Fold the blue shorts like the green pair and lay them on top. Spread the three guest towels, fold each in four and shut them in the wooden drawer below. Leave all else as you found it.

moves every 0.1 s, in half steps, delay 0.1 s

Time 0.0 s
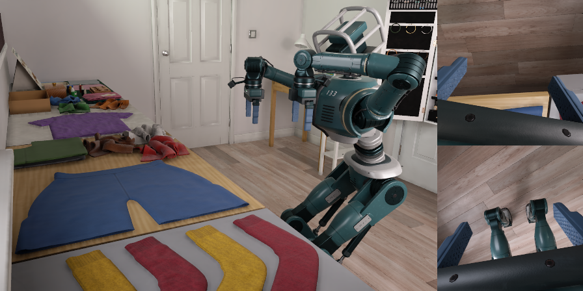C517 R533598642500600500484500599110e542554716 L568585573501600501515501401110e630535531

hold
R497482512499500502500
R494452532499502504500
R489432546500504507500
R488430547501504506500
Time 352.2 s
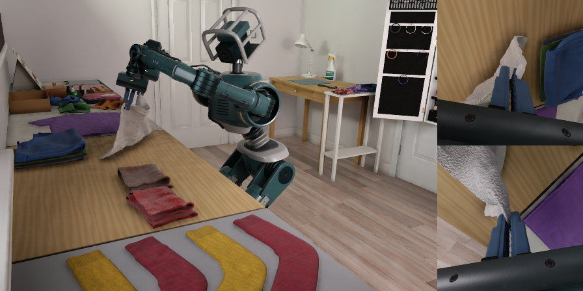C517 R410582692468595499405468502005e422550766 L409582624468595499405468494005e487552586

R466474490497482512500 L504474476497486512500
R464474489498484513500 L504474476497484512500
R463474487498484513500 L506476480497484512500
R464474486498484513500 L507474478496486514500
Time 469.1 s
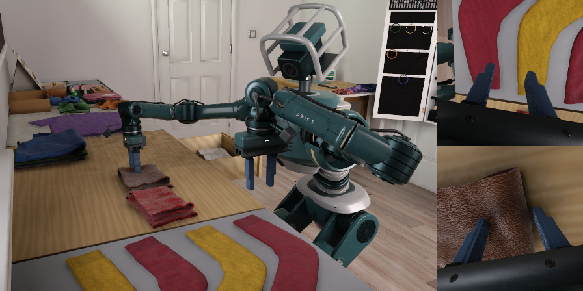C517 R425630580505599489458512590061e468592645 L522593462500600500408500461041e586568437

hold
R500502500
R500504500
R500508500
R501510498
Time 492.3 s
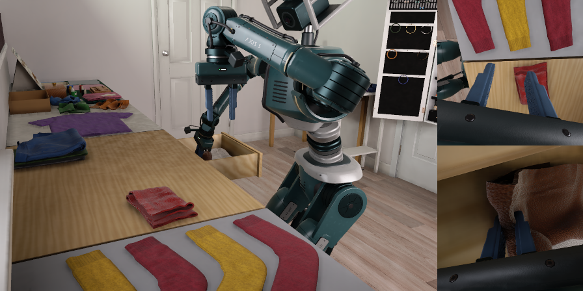C517 R473656680470594518464471589013e534551701 L499556477500600500401500483041e557531438

R501518484487496498500
R498516484487496498500
R498516484487496498500
R497516486487498498500
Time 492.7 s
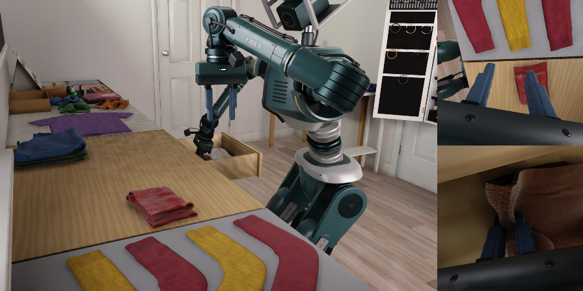C517 R473660676471595508461481590013e533553701 L499556477500600500401500483041e557531438

R499516487485498497500
R499516487487498498500
R498510492491498499500
hold
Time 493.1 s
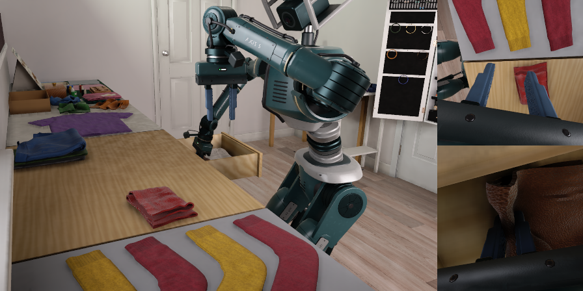C517 R472663674472596499460489591013e532554700 L499556477500600500401500483041e557531438

hold
hold
R501502498500500500504
R501500498500500500510
R502500497
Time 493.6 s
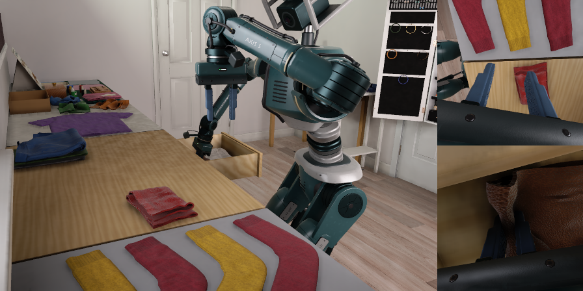C517 R472663674472596499460490591014e531554700 L499556477500600500401500483041e557531438

R501498498498500499500
R501498498
R502496497500500500509
R503496495
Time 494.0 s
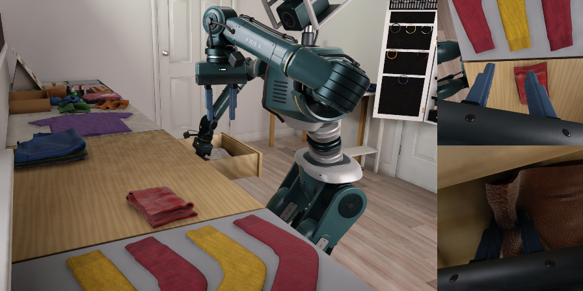C517 R473663673473596498460491591023e532554700 L499556477500600500401500483041e557531438

R503496495498500499506
R503496495
R504496493498498499500
R506496487497498498500
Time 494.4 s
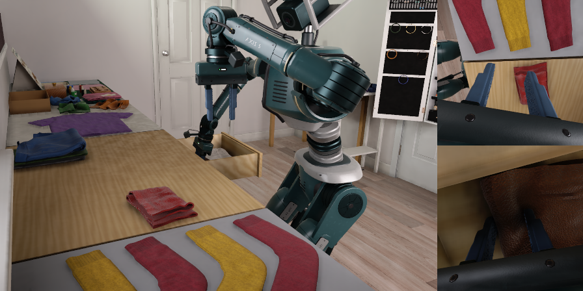C517 R473662672473596497459491591038e532553700 L499556477500600500401500483041e557531438

R509496482494498498500
R512496479494498498500
R513496477495500497500
R513496477495500497500
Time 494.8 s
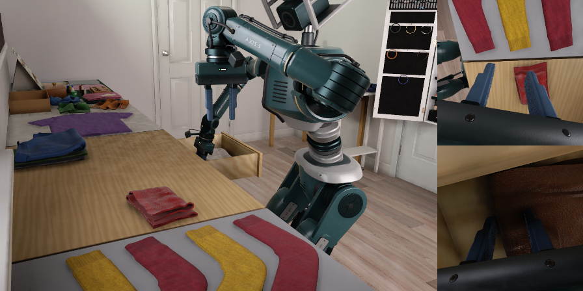C517 R475661669474596493458495590038e533553701 L499556477500600500401500483041e557531438

R514494478494498498500
R514490483
R510488488497500498503
R510482492499500497500
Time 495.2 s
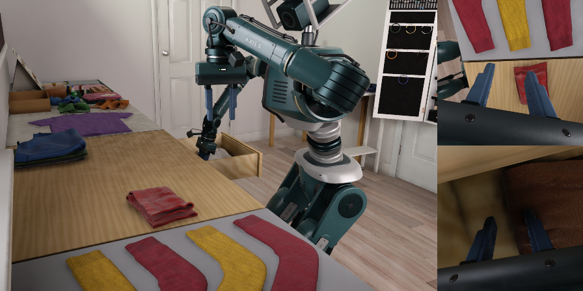C517 R478660664476597490457499590038e534552701 L499556477500600500401500483041e557531438

R508474496501500498504
R508468496
R509466497
R508468498501500498500
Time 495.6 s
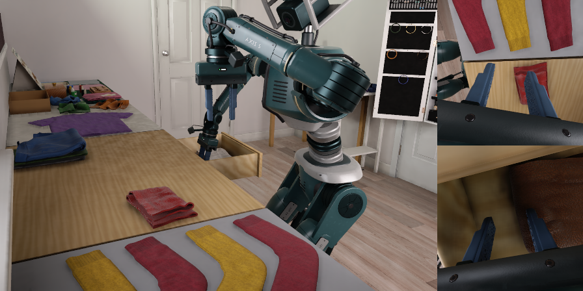C517 R480654663477597490457500590043e536549702 L499556477500600500401500483041e557531438

R508470503501500498503
R508472506499500497500
R509474511e527486503 Le500498500
R510474518
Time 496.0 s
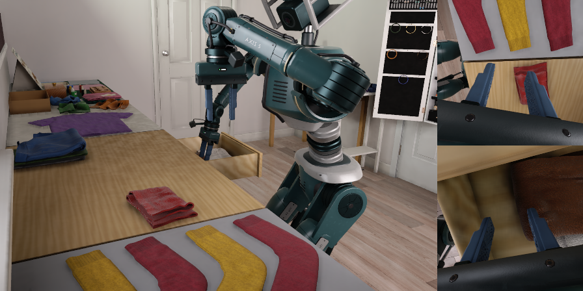C517 R482647663478597490457500590046e541544703 L499556477500600500401500483041e557531438

R509474523501500498504
R510476528
R508476532
R508474539
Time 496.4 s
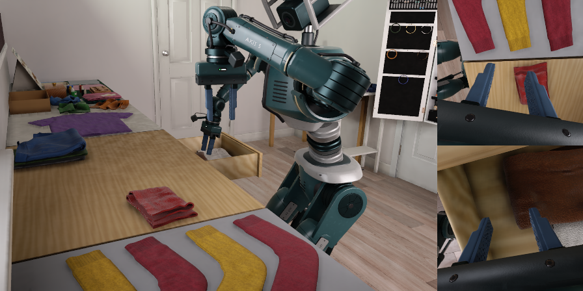C517 R484642668480597491457500590050e547541703 L499556477500600500401500483041e557531438

R507474543501500498504
R507476548
R507478550
R510478554501500498500
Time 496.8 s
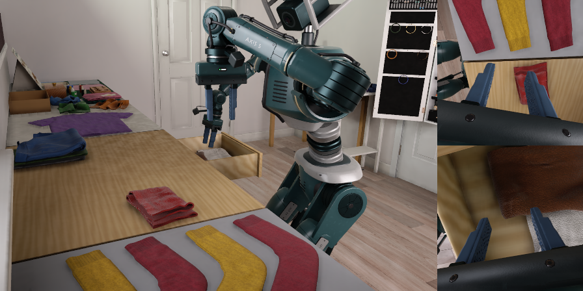C517 R486636678480598491457500590054e553536703 L499556477500600500401500483041e557531438

R510478554
R504488534
R500496512500500500503
hold
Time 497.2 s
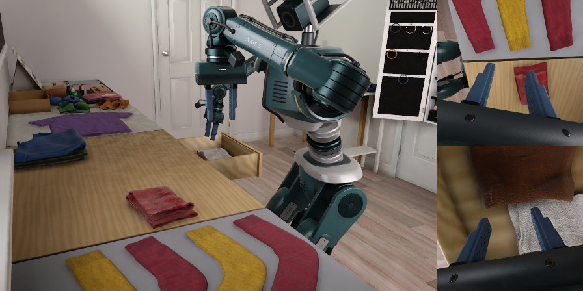C517 R487632688481598491457500590054e558533702 L499556477500600500401500483041e557531438

hold
hold
hold
R491502518501502496500
R482502538500504493496
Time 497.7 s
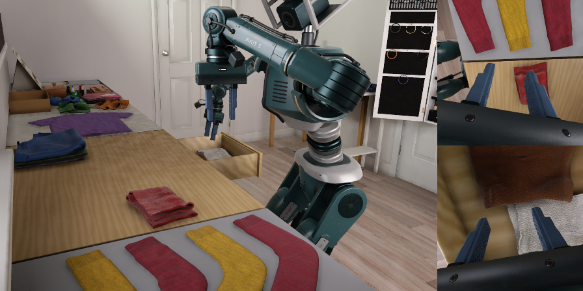C517 R487632688481598491457500590057e558533702 L499556477500600500401500483041e557531438

R479504543501504491500
R480506542501504491500
R481506540501504491500
R483508537501504491500
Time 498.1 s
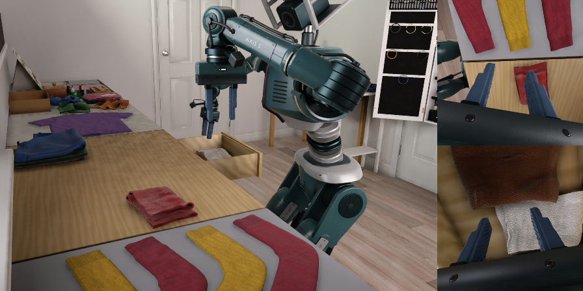C517 R483633697487599492460502591053e553536703 L499556477500600500401500483041e557531438

R484508532500504493500
R483508529502504494497
R485510526503504492500
R486512524503504492500
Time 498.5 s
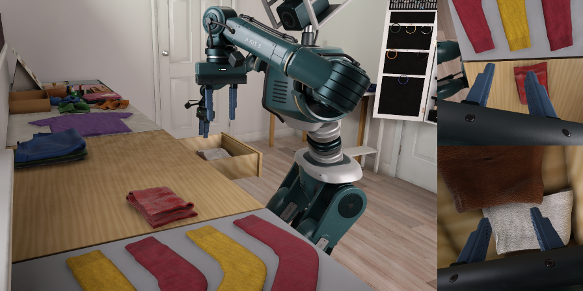C517 R479634704492599493463504593051e547540703 L499556477500600500401500483041e557531438

R486514522501504496500
R488516518501504498500
R489520517501502498500
R489524517501502498500
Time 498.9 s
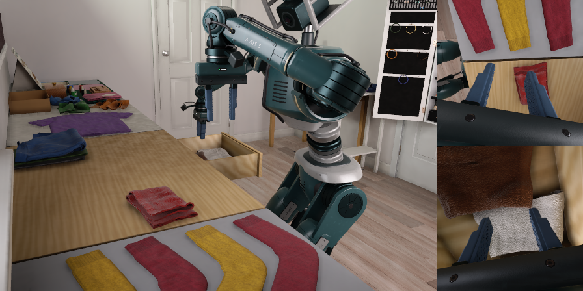C517 R476637709496600494466504594050e542543703 L499556477500600500401500483041e557531438

R488528514501502498500
R490528512501502498500
R489532509501502498500
R491532506501502498500
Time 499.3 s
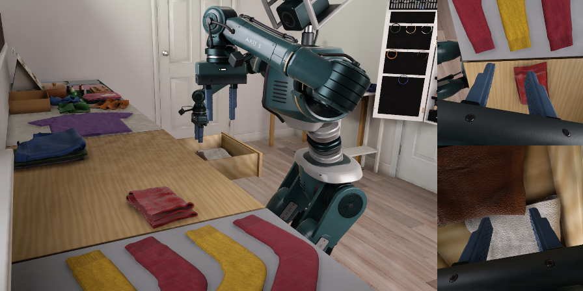C517 R473643712497600494467504594050e537547702 L499556477500600500401500483041e557531438

R495520504501502498500
hold
hold
hold
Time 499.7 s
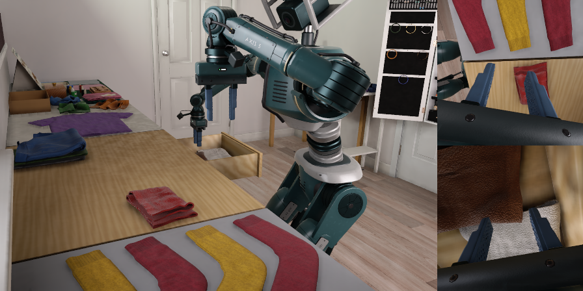C517 R472648713499600495468504595050e534550701 L499556477500600500401500483041e557531438

R494516498501498498500
R488530497501496498500
R486536496501494498500
R489534498503494499497
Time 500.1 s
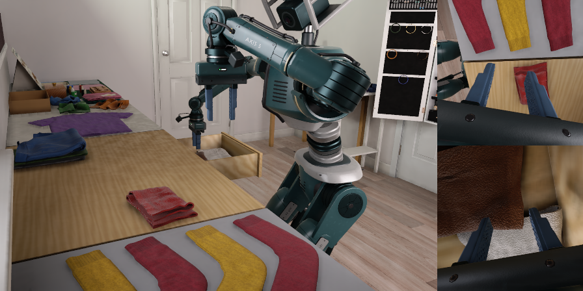C517 R470652712499600495466504594050e531552700 L499556477500600500401500483041e557531438

R492532497503494499500
R494530498503496499500
R496528499501496498500
R497526501501496498500
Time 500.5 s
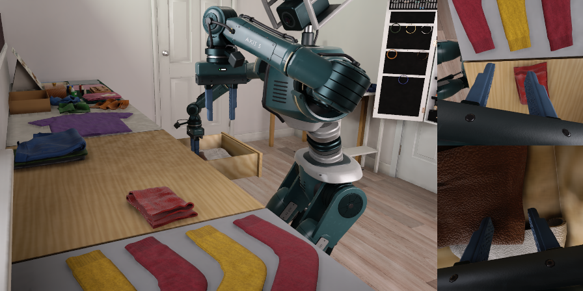C517 R469659712500600497463503593047e526557698 L499556477500600500401500483041e557531438

R499524502
R500524500
R500524500
R500520500
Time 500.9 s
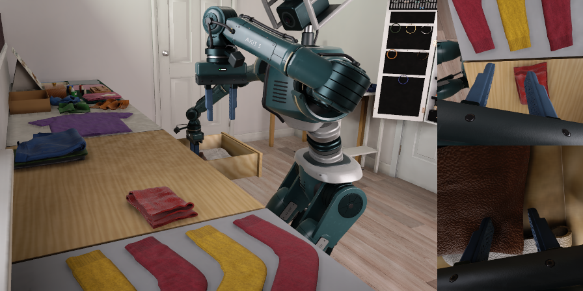C517 R468664712501600498461503592047e524560696 L499556477500600500401500483041e557531438

R500512500
hold
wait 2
R500508500
R500512500
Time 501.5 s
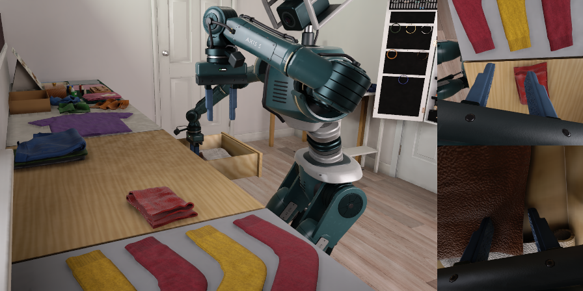C517 R469666712501600497461503592047e523562695 L499556476500600500401500483041e557531438

R500514500
R500500500500500500500
hold
hold
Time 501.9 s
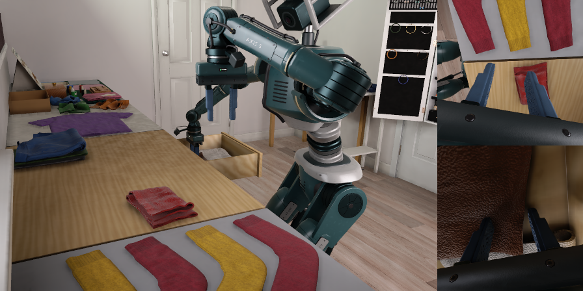C517 R469666712501600497461504592047e523562695 L499556476500600500401500483041e557531438

R500504500
hold
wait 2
R498506499
R498506499498500499500
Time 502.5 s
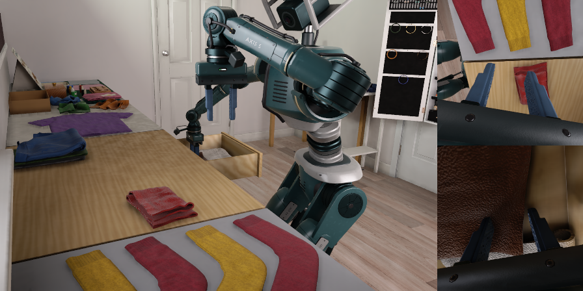C517 R469666712501600497461503592047e523562695 L499556476500600500401500483041e557531438

hold
R500504500498500499500
R500504500
R498506499500500500497
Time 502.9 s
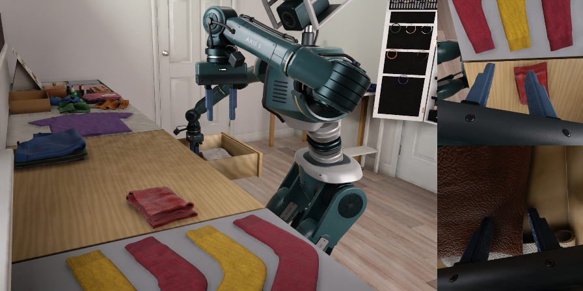C517 R468666712502600495461505592047e522563695 L499556476500600500401500483041e557531438

R499504497
R501504496500500500493
R501504496498500499500
R502504497498502499495
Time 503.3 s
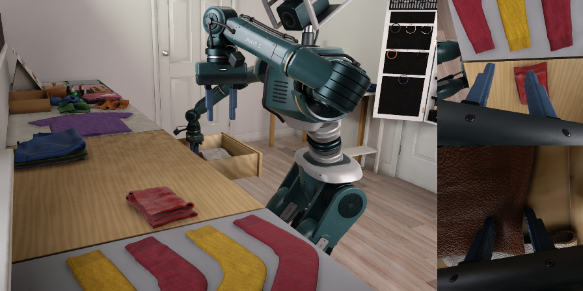C517 R469666711503600494461506592040e522563695 L499556476500600500401500483041e557531438

R502506497
R501504498499500502496
R501504496
R502504497500500500496
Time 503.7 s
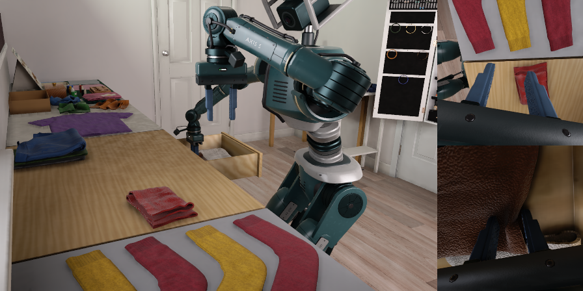C517 R469666710503600493462508592032e522563695 L499556476500600500401500483041e557531438

R503504495498500499500
R502504497498500499496
R502506494498500499500
R503504495498500499496
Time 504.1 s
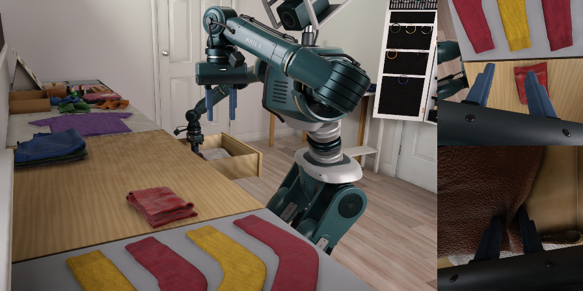C517 R469666709503600492462509592024e522563695 L499556476500600500401500483041e557531438

R503504495497500498500
R502504497497500498495
R502506494497500498500
R503504495497500498495
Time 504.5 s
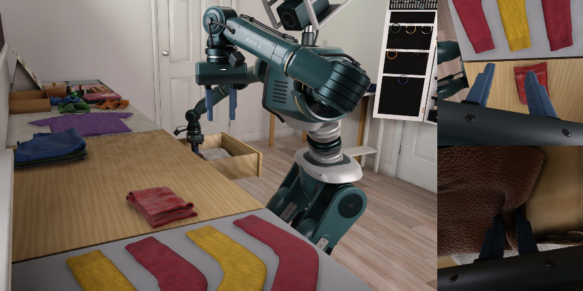C517 R470666709504599489462512592016e522563695 L499556476500600500401500483041e557531438

R503504495494500498500
R502506494492500497495
R503504492493500496500
R503504492495500497494
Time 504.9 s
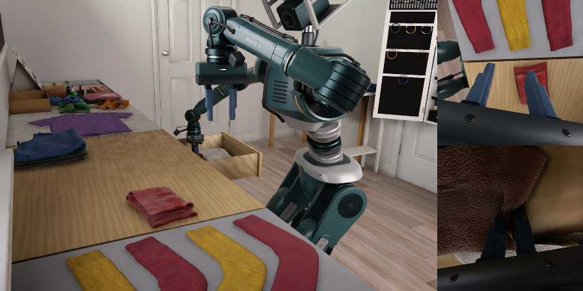C517 R470666708506599485462516591013e521564694 L499556476500600500401500483041e557531438

R502504497497500498500
R501504498498500499494
R501504498498498499494
R502504497500498500495
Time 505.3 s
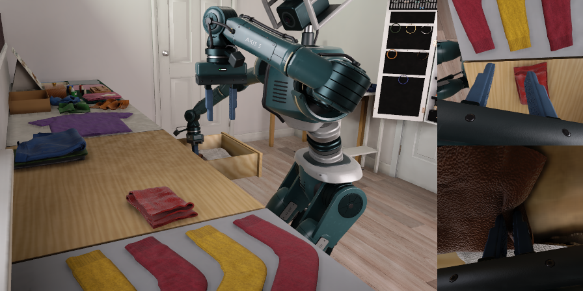C517 R470666707507598483463519591010e521565694 L499556476500600500401500483041e557531438

R502504497500500500495
R501504498500500500495
hold
R501506498
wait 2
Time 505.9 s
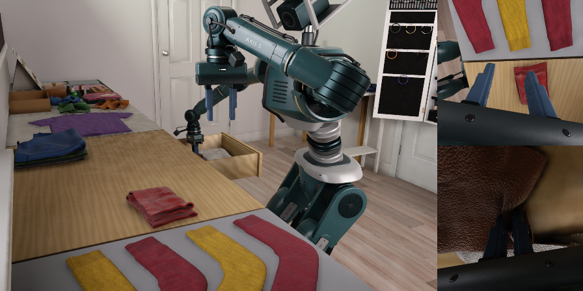C517 R470666707507598483462519591009e521565694 L499556476500600500401500483041e557531438

hold
R501504498
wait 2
R501494498
R502486497
R502482494500498500500
R502480494
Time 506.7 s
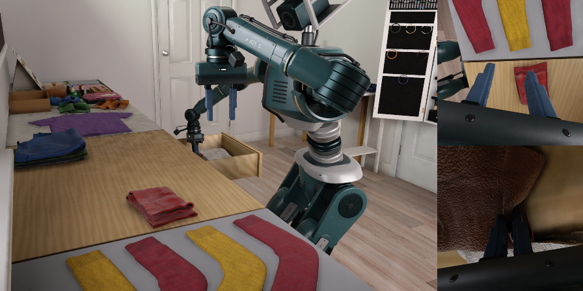C517 R471665707507598483462519591008e522564695 L499556477500600500401500483041e557531438

R502480494500498500500
R502482494
R502482494498498499500
R503480492
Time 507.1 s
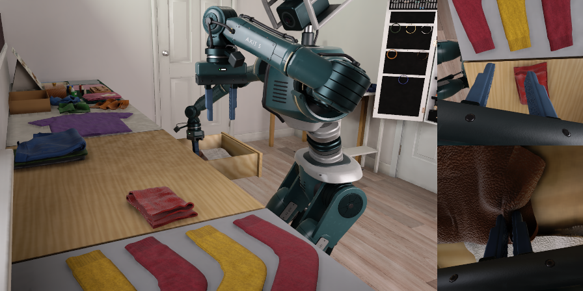C517 R471661705507598483460519590008e524561696 L499556477500600500401500483041e557531438

R501482491500496500500
R502482489502494501500
R503482488502494501500
R502480487502494501500
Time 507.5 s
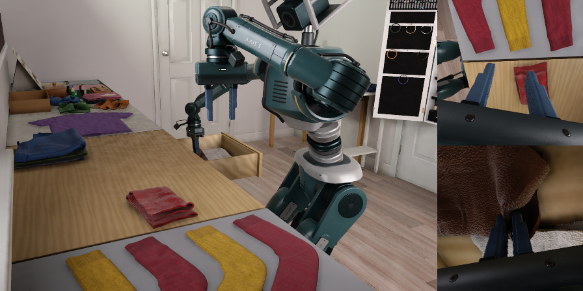C517 R471656704508598483458519589008e526557698 L499556477500600500401500483041e557531438

R503480485502492501500
R502482482502492501500
R502486482502492501500
R502490482502492501500
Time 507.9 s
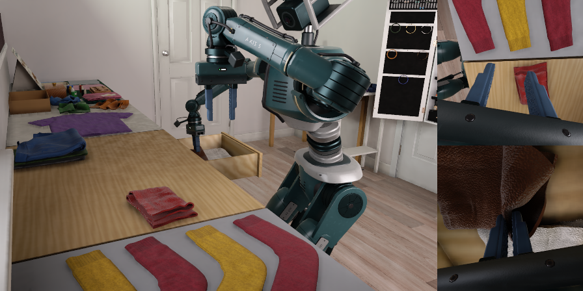C517 R472652700508599485453517587008e529554699 L499556477500600500401500483041e557531438

R503494485502492501500
R503498485502492501500
R502504487500492500500
R502510487500490500500
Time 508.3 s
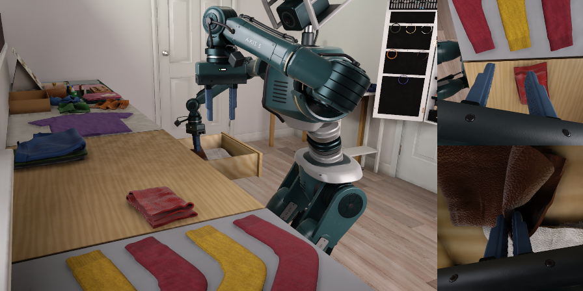C517 R473651697508599487447515584008e530553700 L499556477500600500401500483041e557531438

R502516487502490501500
R503518488502492501500
hold
R501504498
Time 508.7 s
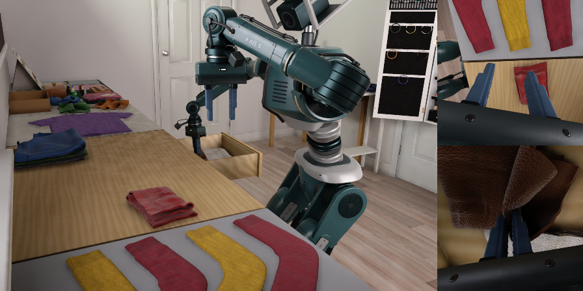C517 R473654694508599488442514580008e529554699 L499556477500600500401500483041e557531438

hold
hold
hold
R499506502504506501500
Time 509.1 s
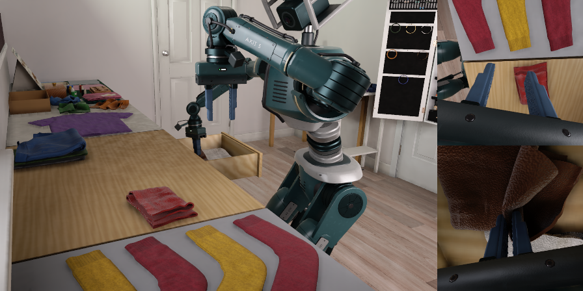C517 R473654694508599488441514580008e529554699 L499556477500600500401500483041e557531438

R501512503506512502500
R501514503505514503500
R501512503507514504500
R502512504507516504500
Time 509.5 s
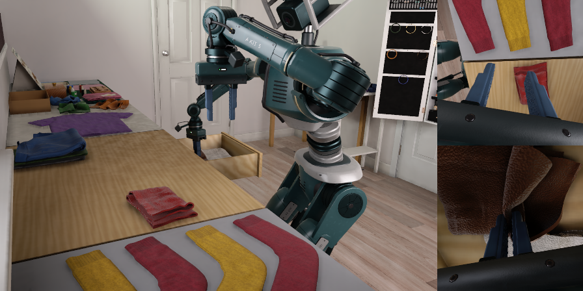C517 R473656694506599491447511584008e529554699 L499556477500600500401500483041e557531438

R501514506505514503500
R501514506503512502500
R501514506504510501500
R499512504503510499500
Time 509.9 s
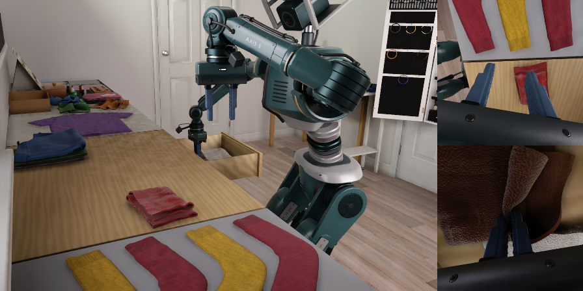C517 R474659695503600494456507590008e529555699 L499556477500600500401500483041e557531438

R498512506502510501500
R500512507502508501500
R501512510502508501500
R501514510502510501500
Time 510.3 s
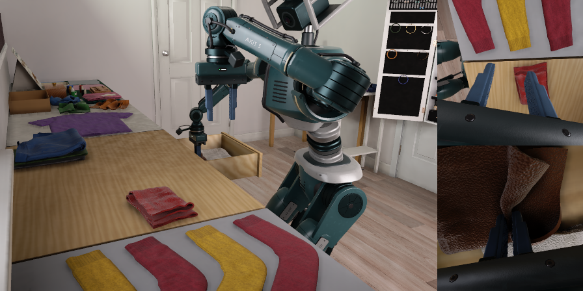C517 R473662696502600496462505593008e529556699 L499556477500600500401500483041e557531438

R501514510502508501500
R499510504502504501500
hold
hold
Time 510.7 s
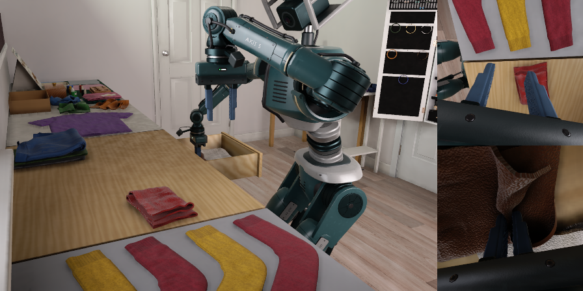C517 R473664698501600497468503595009e528557699 L499556477500600500401500483041e557531438

R500502500
hold
R500502500500500500508
R500500500
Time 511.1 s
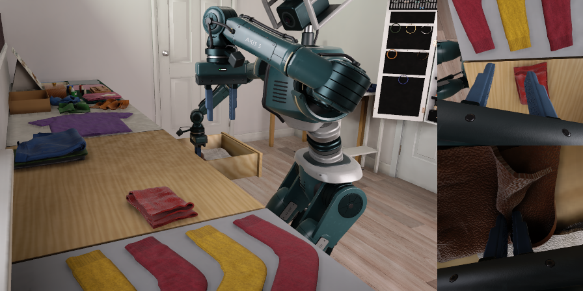C517 R473664698501600497468503595011e528557699 L499556476500600500401500483041e557531438

R500500500500500500510
R499498502
R499498502
R499498502500502500497
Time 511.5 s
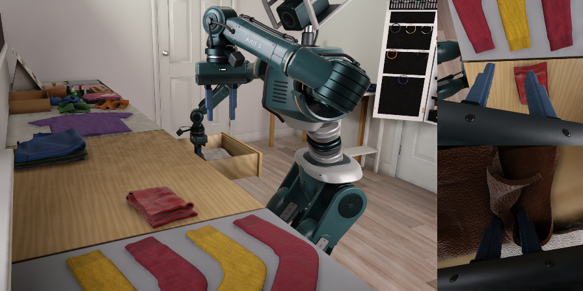C517 R473663699501600497468503595022e528557699 L499556477500600500401500483041e557531438

R498498503500502500505
R498496503
R499496504500500500512
R498496506
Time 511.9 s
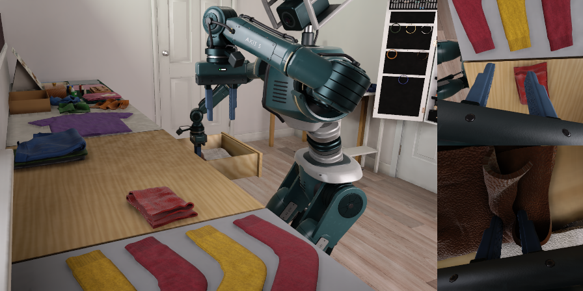C517 R473663699501600497468503595022e528557699 L499556477500600500401500483041e557531438

R497498508
R496498509
R496496514
R494496520502500501500
